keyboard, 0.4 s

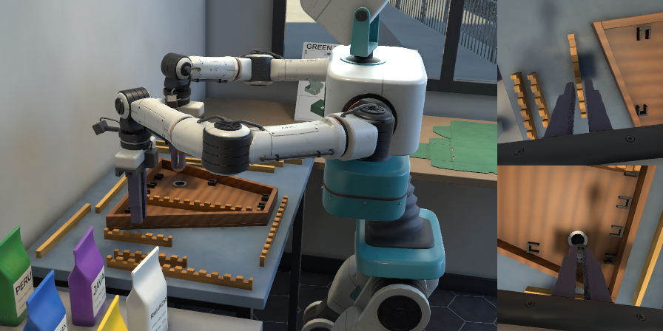R -167 698 1670, 0 100 0, -98 0 20, 10. L -226 699 1368, 0 100 0, 20 0 98, 16. Base. Camera 1617, 1 39 92, 100 -2 0

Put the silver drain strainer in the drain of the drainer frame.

R> d3 f24 s9 x10 L> a2 f8 s3
